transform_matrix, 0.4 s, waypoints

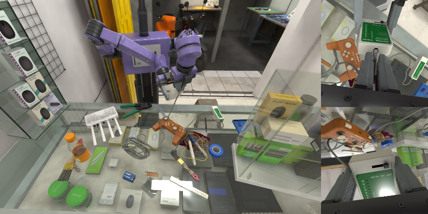R 524 91 1136, 81 23 -53, -27 96 1, 63. L 584 103 1223, -29 2 -96, -19 98 8, 10. Base. Camera 1117 -86 1608, -73 13 -67, 19 98 -1
right matrix: -0.516 -0.265 0.814 0.524 -0.137 0.964 0.228 0.091 -0.845 0.006 -0.534 1.136; gripper: 0.063
left matrix: -0.936 -0.194 -0.293 0.584 -0.210 0.978 0.023 0.103 0.282 0.083 -0.956 1.223; gripper: 0.010
base: 0.000 0.000 0.000

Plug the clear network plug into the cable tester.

right matrix: -0.510 -0.268 0.818 0.523 -0.137 0.964 0.230 0.091 -0.849 0.005 -0.528 1.137; gripper: 0.053
left matrix: -0.948 -0.238 -0.212 0.581 -0.242 0.970 -0.006 0.103 0.207 0.046 -0.977 1.223; gripper: 0.000
